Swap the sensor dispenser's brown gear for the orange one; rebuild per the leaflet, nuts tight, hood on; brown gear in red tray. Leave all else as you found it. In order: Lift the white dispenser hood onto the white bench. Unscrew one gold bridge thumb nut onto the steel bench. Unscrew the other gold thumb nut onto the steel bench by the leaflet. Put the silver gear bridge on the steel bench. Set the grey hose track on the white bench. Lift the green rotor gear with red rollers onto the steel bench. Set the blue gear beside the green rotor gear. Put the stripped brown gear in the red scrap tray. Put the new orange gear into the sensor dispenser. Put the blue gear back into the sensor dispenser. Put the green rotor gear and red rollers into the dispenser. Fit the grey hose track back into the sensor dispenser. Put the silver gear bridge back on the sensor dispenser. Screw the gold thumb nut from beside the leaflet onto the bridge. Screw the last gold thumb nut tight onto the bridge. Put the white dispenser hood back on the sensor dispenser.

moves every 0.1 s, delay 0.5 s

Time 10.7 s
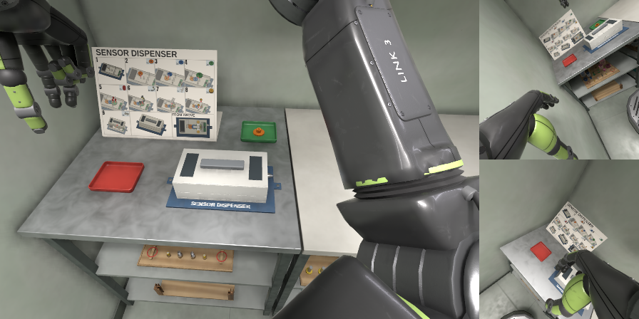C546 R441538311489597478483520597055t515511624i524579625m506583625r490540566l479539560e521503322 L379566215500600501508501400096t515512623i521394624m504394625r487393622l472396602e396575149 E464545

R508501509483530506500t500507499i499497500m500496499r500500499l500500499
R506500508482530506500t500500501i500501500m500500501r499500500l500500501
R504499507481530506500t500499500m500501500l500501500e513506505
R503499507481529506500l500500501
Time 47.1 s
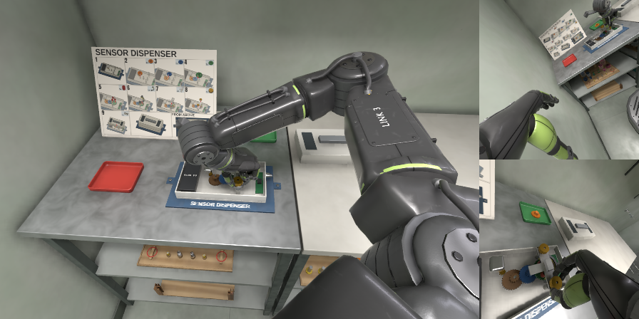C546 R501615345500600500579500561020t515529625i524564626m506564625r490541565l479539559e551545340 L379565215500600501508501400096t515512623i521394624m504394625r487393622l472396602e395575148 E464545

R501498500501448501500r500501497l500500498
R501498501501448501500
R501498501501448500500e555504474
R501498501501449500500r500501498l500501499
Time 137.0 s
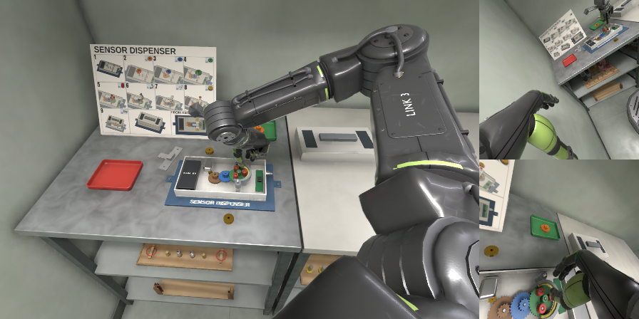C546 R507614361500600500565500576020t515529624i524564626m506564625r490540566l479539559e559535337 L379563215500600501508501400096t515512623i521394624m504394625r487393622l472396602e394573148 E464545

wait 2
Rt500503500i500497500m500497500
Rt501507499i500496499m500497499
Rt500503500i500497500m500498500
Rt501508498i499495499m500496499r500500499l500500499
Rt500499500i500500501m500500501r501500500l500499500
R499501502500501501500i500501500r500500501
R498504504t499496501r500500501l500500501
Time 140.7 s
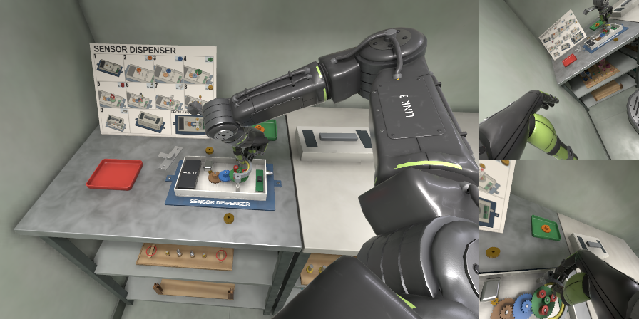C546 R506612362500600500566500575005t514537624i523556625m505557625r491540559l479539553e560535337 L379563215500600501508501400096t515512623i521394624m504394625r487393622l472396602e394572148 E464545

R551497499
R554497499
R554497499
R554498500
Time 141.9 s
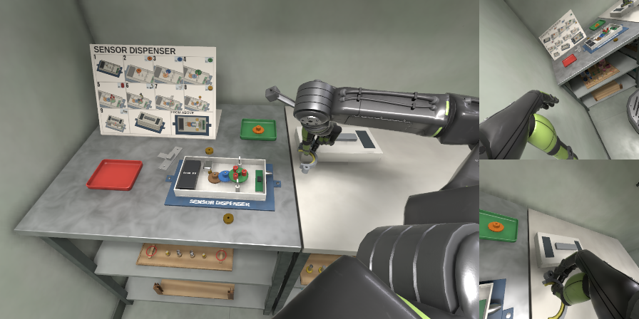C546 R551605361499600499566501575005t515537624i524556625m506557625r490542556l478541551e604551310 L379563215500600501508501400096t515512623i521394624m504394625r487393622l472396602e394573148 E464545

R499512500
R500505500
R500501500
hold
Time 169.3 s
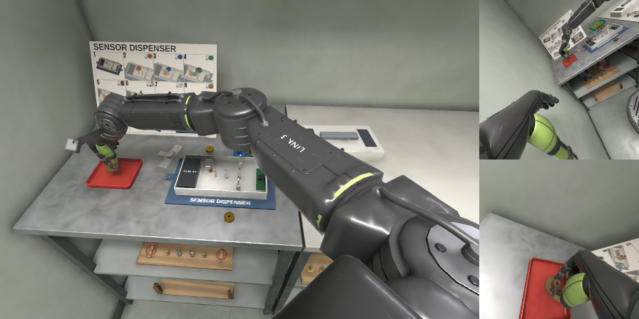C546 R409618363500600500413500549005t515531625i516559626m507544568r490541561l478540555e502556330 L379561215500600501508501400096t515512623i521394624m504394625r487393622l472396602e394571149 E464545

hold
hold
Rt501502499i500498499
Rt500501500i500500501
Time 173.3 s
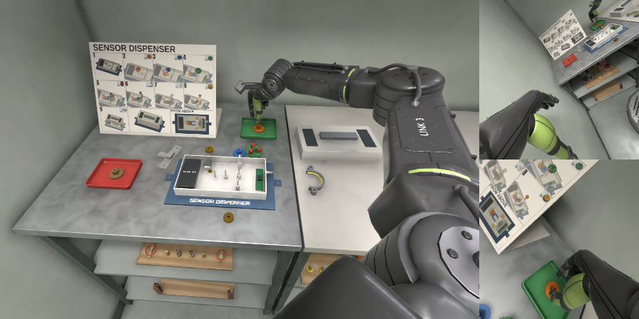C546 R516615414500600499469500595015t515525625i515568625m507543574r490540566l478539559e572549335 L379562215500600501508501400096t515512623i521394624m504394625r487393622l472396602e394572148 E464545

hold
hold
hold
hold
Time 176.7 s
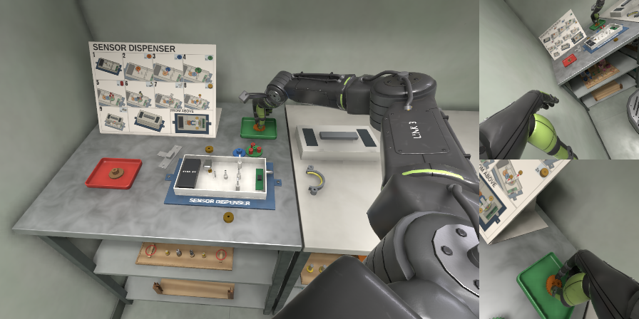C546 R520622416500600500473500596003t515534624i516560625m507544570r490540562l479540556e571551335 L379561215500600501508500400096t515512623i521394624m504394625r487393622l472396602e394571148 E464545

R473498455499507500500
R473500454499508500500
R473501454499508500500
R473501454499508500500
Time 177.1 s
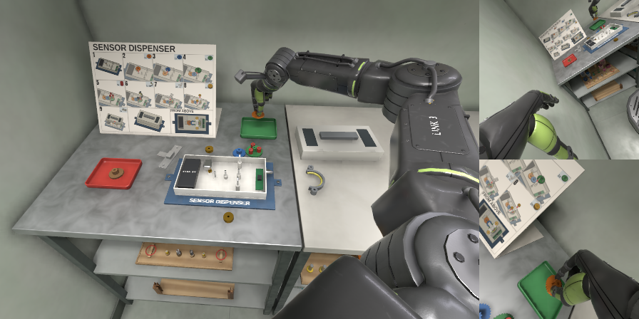C546 R517605410500600501476499597003t515534625i516560626m507544569r490541561l479540555e575546333 L379561215500600501508500400096t515512623i521394624m504394625r487393622l472396602e393571148 E464545

R474501455499507500500
R474501455499507500500e477494508
R473501454499508499500e470493510
R476508458499507499500e468497510
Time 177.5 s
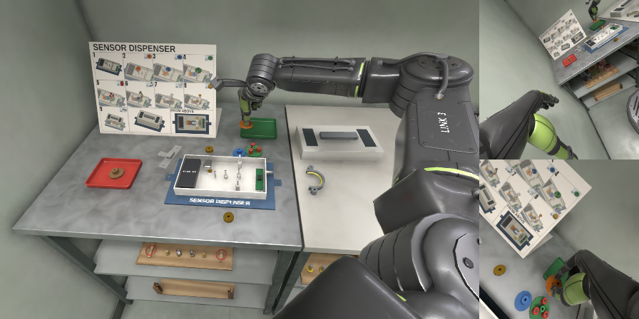C546 R507603394500600501485499599003t515534625i516560626m507544569r490541561l479540555e576543332 L379561215500600501508501400096t515512623i521394624m504394625r487393622l472396602e394571149 E464545

R480521467499506500500
R487528478499504500500
R495524490
R500515497
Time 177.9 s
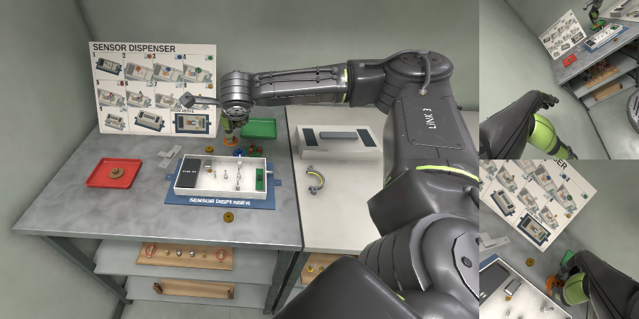C546 R493603372500600501499499600003t515534625i516560626m507544569r490541561l479540555e569542335 L379561215500600501508500400096t515512623i521394624m504394625r487393622l472396602e393571149 E464545

Rt502506498l500500499
R501501500
hold
hold
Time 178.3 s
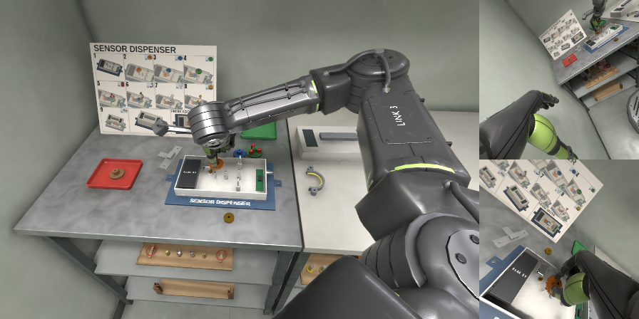C546 R485611358500600501508499600003t515534625i516560626m507544569r490541561l479540555e557544339 L379562215500600501508501400096t515512623i521394624m504394625r487393622l472396602e394572149 E464545

hold
hold
hold
R502499501
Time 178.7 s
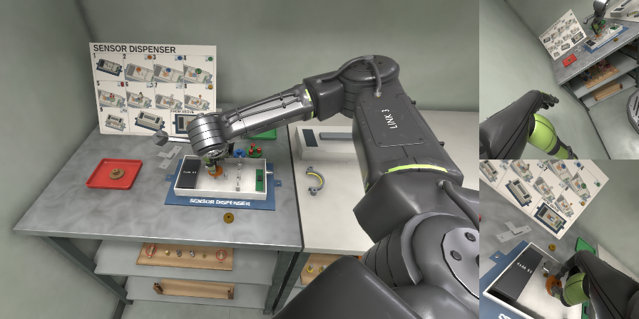C546 R484615357500600500508500600003t516534624i516560626m507544569r490541561l479540555e555546339 L379562215500600501508501400096t515512623i521394624m504394625r487393622l472396602e394572148 E464545

Rt500505499
hold
hold
hold
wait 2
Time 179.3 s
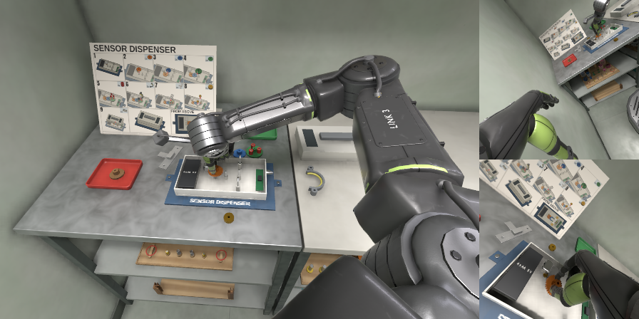C546 R484616357500600500508500600003t516534624i516560626m507544569r490541561l479540555e556546339 L379562215500600501508501400096t515512623i521394624m504394625r487393622l472396602e394572149 E464545

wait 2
R500500500
R499501500
R499502500
R500503500
R501504500
R501504500
hold
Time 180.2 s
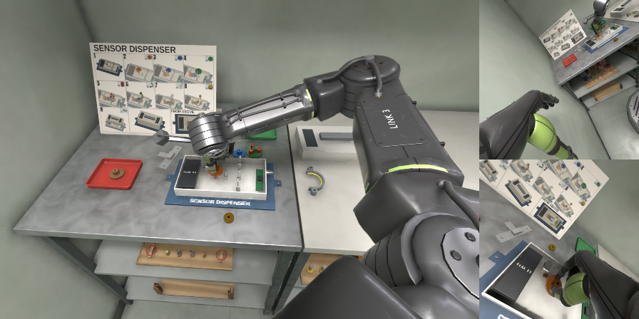C546 R484616358500600500508500600003t516533625i516560626m507544569r490541561l479540555e556546339 L379562215500600501508501400096t515512623i521394624m504394625r487393622l472396602e394572149 E464545

hold
hold
R501505500t499505499i501493498
R501510500
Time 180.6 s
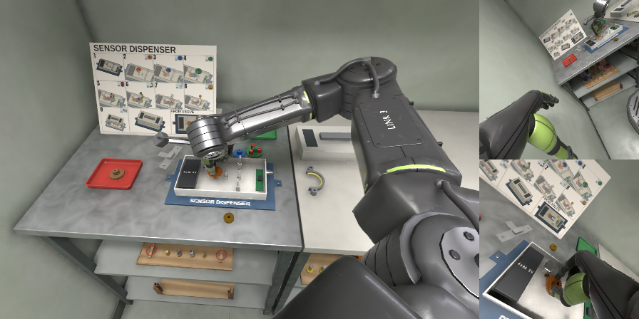C546 R484617358500600500508500600003t516533625i516560626m507544569r490541561l479540555e555547340 L379562215500600501508501400096t515512623i521394624m504394625r487393622l472396602e394572149 E464545

R501511500
R501508500
R501505500
R501501500
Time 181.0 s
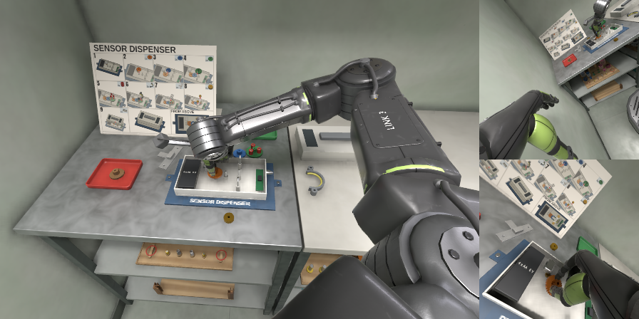C546 R484618358500600500508500600003t516533625i516560626m507544569r490541561l479540555e555548340 L379562215500600501508501400096t515512623i521394624m504394625r487393622l472396602e394572149 E464545

hold
hold
Rt500503499i500497499
Rt500501500i500499500
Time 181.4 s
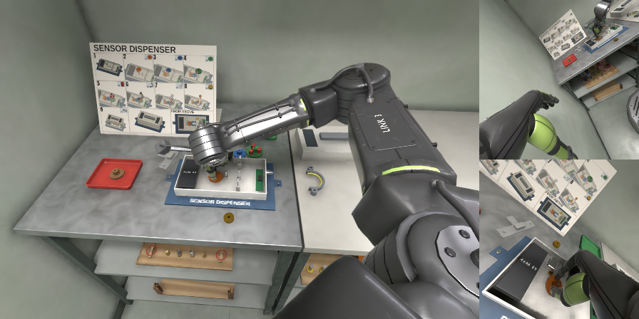C546 R484622358500600500508500600004t515533625i516559626m507544569r490541561l479540555e554550340 L379562215500600501508501400096t515512623i521394624m504394625r487393622l472396602e394572149 E464545

Rt500498500i500502500
Rt500496500i500504500
Rt500491499i499509499m500500501r500500501l500500501
Rt500494500m500500502r500500502l500499502
Rt500497500i499504500r500499503l501498503
Rm499500502r500499503l501499503
R501497500t500501500m499500502r500500502l500500502
R501492500m500500502r500500502e500494499
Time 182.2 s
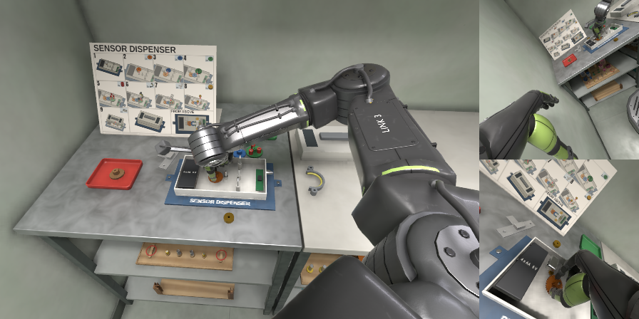C546 R484623358500600500508500600008t515529625i516562626m507544569r490541561l479540555e554550340 L379562215500600501508501400096t515512623i521394624m504394625r487393622l472396602e394572149 E464545

R501488500m500500502l500500501e502490500
R501486499m500500502
R501480501
R503474503
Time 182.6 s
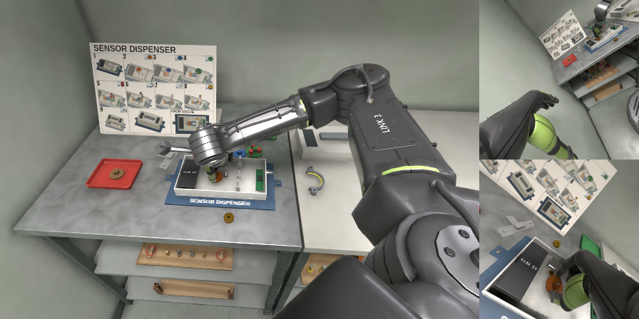C546 R484623358500600500508500600016t515525625i515568626m506543571r490540564l479539558e554550340 L379562215500600501508501400096t515512623i521394624m504394625r487393622l472396602e394572149 E464545

R508470511
R517474524
R523482535
R526491539
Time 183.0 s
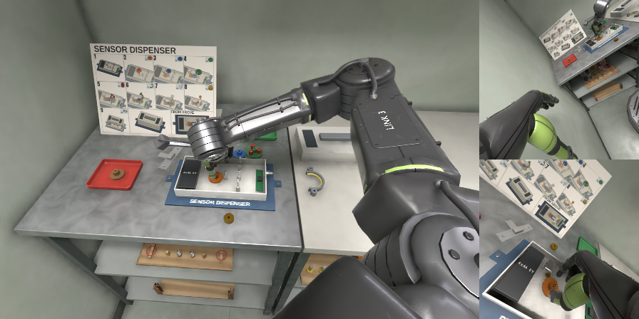C546 R484618358500600500508500600015t515525625i515568626m506543573r490540566l479539559e555547340 L379563215500600501508501400096t515512623i521394624m504394625r487393622l472396602e394572149 E464545

R526501540
R526509539e517502494
R521518532
R513529520
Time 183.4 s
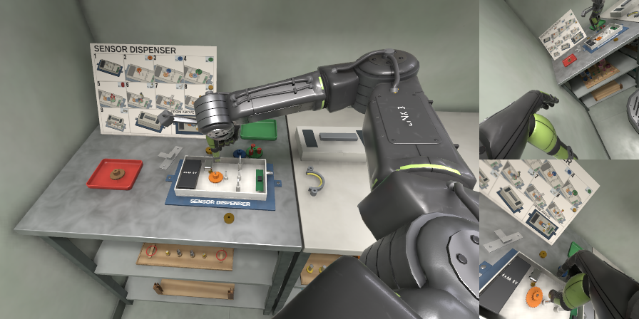C546 R489607365500600500508500600015t515525625i515568626m506543574r490540566l479539559e561543338 L379563215500600501508501400096t515512623i521394624m504394625r487393622l472396602e394572149 E464545

R506532509
R502526503
R500514500
R500505499
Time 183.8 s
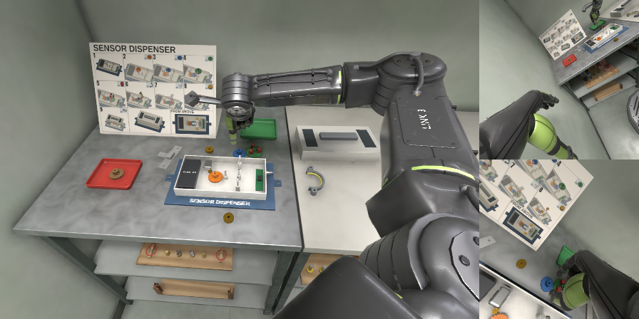C546 R498607380500600499508501600015t515525625i515568626m506543574r490540566l479539559e569543335 L379562215500600501508501400096t515512623i521394624m504394625r487393622l472396602e394572148 E464545

hold
hold
hold
hold
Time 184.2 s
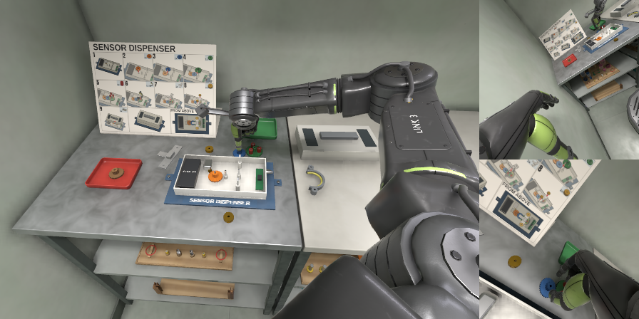C546 R502619385501600499508501600015t515525625i515568626m506543574r490540566l479539559e569548336 L379561215500600501508501400096t515512623i521394624m504394625r487393622l472396602e394571148 E464545

R501505499500500501500
R501511498
R501512498
R500510500
R500506500
hold
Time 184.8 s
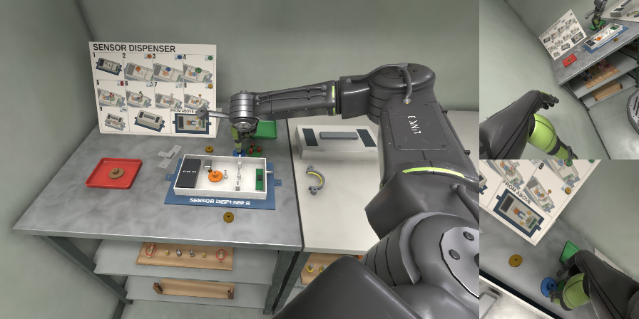C546 R502620385501600500508500600015t515525625i515568626m506543574r490540566l479539559e569548336 L379561215500600501508501400096t515512623i521394624m504394625r487393622l472396602e394571149 E464545

hold
Rt500506500i500494500
hold
Rt500506500i500493500
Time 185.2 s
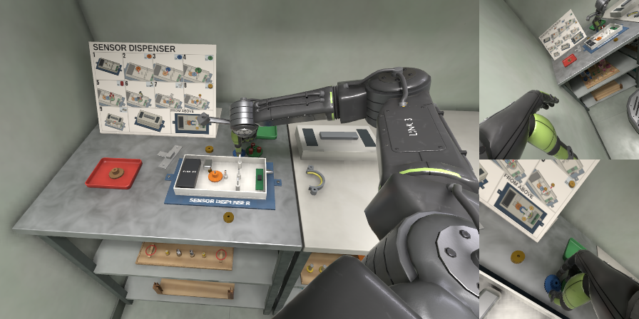C546 R502624385500600500508500600015t515525625i515568626m506543574r490540566l479539559e568550336 L379561215500600501508501400096t515512623i521394624m504394625r487393622l472396602e394571149 E464545

Rt500506500i501493500
Rt500505500i501493500
Rt500503499i501496499
Rt501505498i501494498m500500498r500500498l500501498
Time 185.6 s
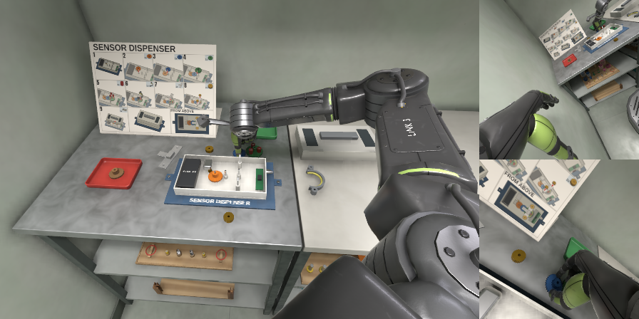C546 R502626385500600500508500600013t515527625i515567626m506543574r490540566l479539559e568551336 L379561215500600501508501400096t515512623i521394624m504394625r487393622l472396602e394571149 E464545

R501496500m500500497r500500497
R501490500i500496498m500500497r500500497l501500497
R501479500m500500497r500500497l501500498e504490498
R500469498e504485498
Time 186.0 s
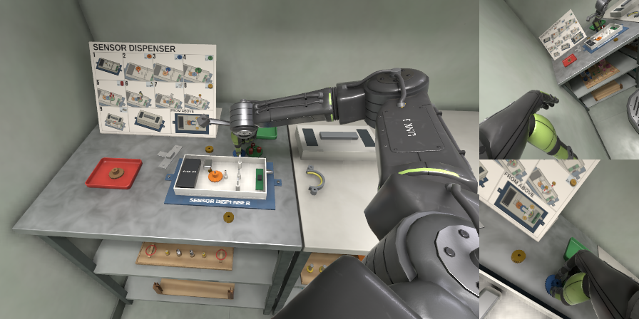C546 R502625385500600500508500600004t515532625i516560627m506543574r490540566l479539559e568550336 L379561215500600501508501400096t515512623i521394624m504394625r487393622l472396602e394571149 E464545

R499460494
R497459487
R492468474t500505499i501495499m500500499r500501499l500500499
R488482462
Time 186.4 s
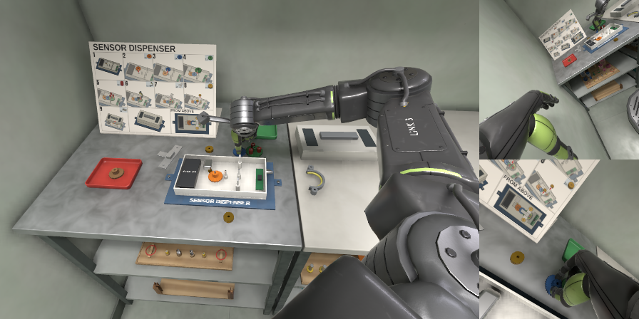C546 R502623385500600500508500600004t515532625i516560626m506543571r490540563l479539557e569550336 L379561215500600501508501400096t515512623i521394624m504394625r487393622l472396602e394571148 E464545

R485493456
R485501456
R487512461e485500505
R490521470e484503506
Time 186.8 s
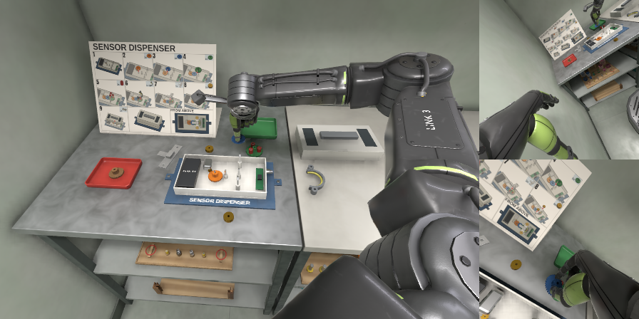C546 R501608382499600500508500600004t515533625i516560625m506544569r490540562l479540556e571544335 L379561215500600501508501400096t515512623i521394624m504394625r487393622l472396602e394571149 E464545

R495522483
R498518494499500500500
R501512499
hold
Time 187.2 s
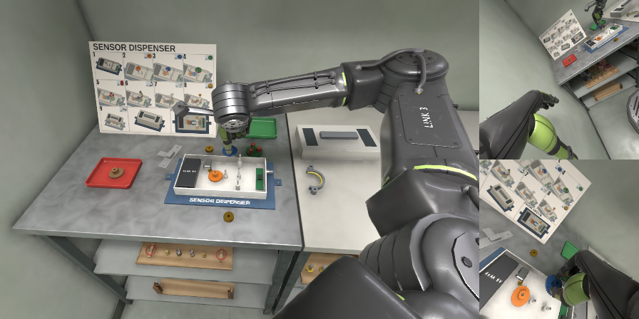C546 R494604363499600501508500600004t515532625i516560626m506544569r490541561l479540555e569542336 L379561215500600501508501400096t515512623i521394624m504394625r487393622l472396602e394571149 E464545

hold
hold
hold
hold
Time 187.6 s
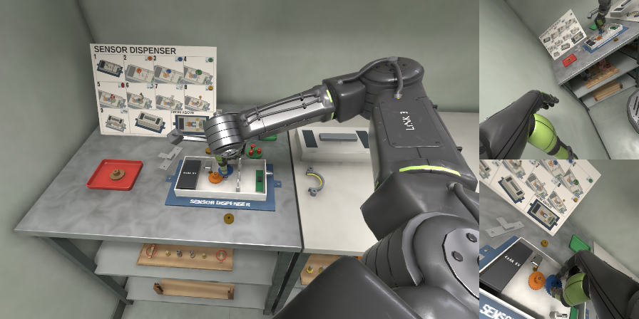C546 R492615356500600500508500600004t515532625i516560626m506544569r490541561l479540555e564546337 L379563215500600501508500400096t515512623i521394624m504394625r487393622l472396602e394573148 E464545

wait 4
R500500501
R500500502
R500502502
R501504500
R501504500
R501503500
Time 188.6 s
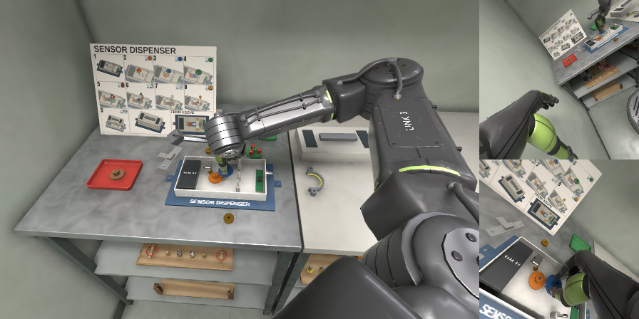C546 R492615356500600500508500600004t515532625i516560626m506544569r490541561l479540555e564547338 L379563215500600501508501400096t515512623i521394624m504394625r487393622l472396602e394573148 E464545

hold
hold
Rt501505499
hold
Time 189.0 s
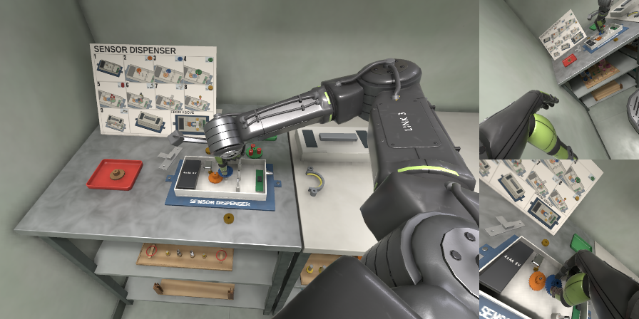C546 R492616357500600500508500600004t515532625i516560626m506544569r490541561l479540555e563547338 L379563215500600501508501400096t515512623i521394624m504394625r487393622l472396602e394573148 E464545

R501500500
R501505500
R501509500
R500509500
R500507500
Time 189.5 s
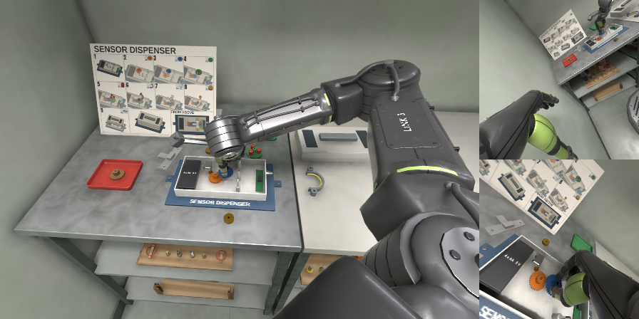C546 R492617357500600500508500600004t515532625i516560626m506544569r490541561l479540555e563548338 L379563215500600501508501400096t515512623i521394624m504394625r487393622l472396602e394573148 E464545

hold
hold
hold
R501500500t501503499i500498499
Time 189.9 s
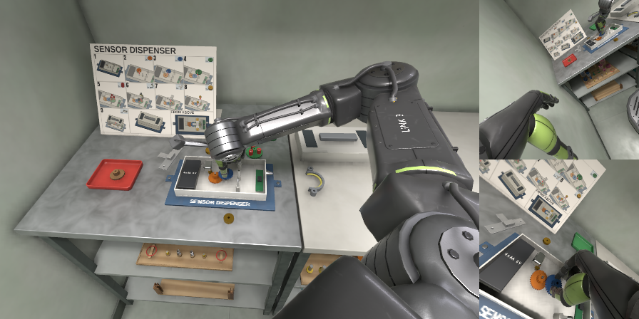C546 R492618357500600500508500600004t515532625i516560626m506544569r490541561l479540555e563549338 L379563215500600501508501400096t515512623i521394624m504394625r487393622l472396602e394573148 E464545

Rt500499500i500499500
Rt500498500i500502500
R501499500t500496500i500504500
Rt500493500i500508500m500500501r500500501l500500501
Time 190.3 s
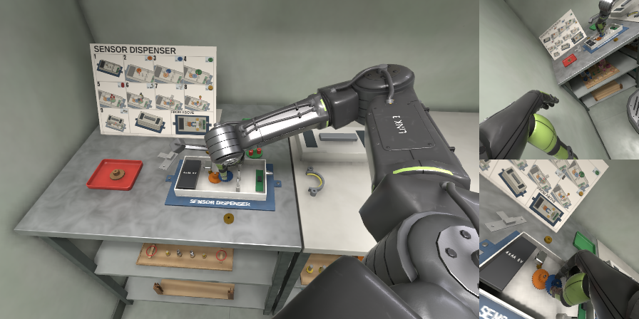C546 R492621357500600500508500600004t515532625i516560626m506544569r490541561l479540555e563549338 L379563215500600501508501400096t515512623i521394624m504394625r487393622l472396602e394573148 E464545

Rt500495500i499507500m500500502r500500502l500500502
Ri499504500m500500502r500500503
Rm500500502l500500502
Ri500499500m500500502r500500502l500500502
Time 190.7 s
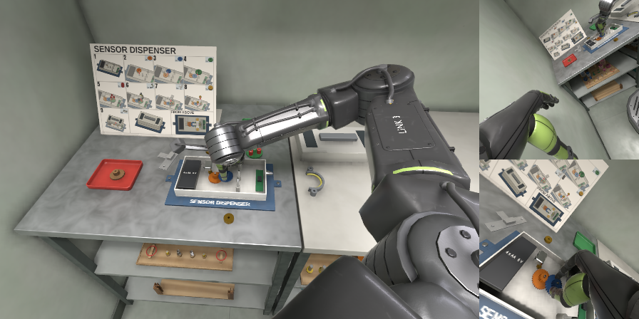C546 R492621357500600500508500600006t515531625i516561626m506544569r490541561l479540555e563550338 L379563215500600501508501400096t515512623i521394624m504394625r487393622l472396602e394573148 E464545

Rm500500502r500500502
R501497500t500501500m500500502l500500501
R501492500m500500502l501500501
R501488500
R501486500r500499501
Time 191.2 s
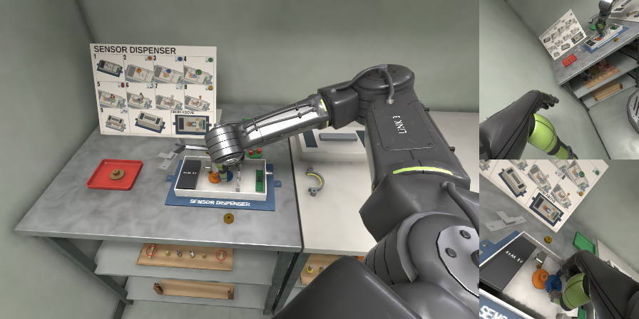C546 R492621357500600500508500600016t515525625i515569626m506543571r490541564l478540557e563550338 L379563215500600501508501400096t515512623i521394624m504394625r487393622l472396602e394573148 E464545

R502481501501499500500
R504473504501496500500
R511473514500488500500e524488491
R520480528500478500500
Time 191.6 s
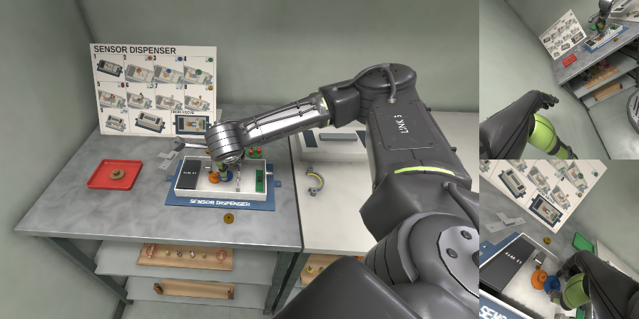C546 R492619357500600500508500600015t515526625i515568626m507543574r490541565l479540559e563549338 L379563215500600501508501400096t515512623i521394624m504394625r487393622l472396602e394573148 E464545

R527490537500471500500
R530496540500468500500
R530499541501468501500
R527504538501470501500
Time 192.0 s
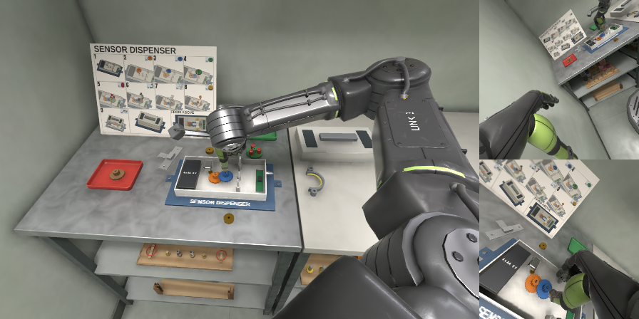C546 R493610358500600500503500600014t515526625i515568626m507543574r490540566l479540559e566546337 L379563215500600501508501400096t515512623i521394624m504394625r487393622l472396602e394573148 E464545

R523511533501475501500
R516525523501483501500
R509534513501490500500
R504530505501495500500
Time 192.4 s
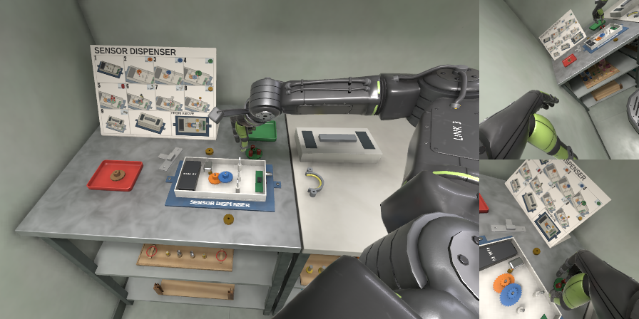C546 R504607374501600499461501592014t515526625i515568626m507543574r490540566l479540559e583546329 L379564215500600501508501400096t515512623i521394624m504394625r487393622l472396602e394573148 E464545

R501518501
R500508500
hold
hold
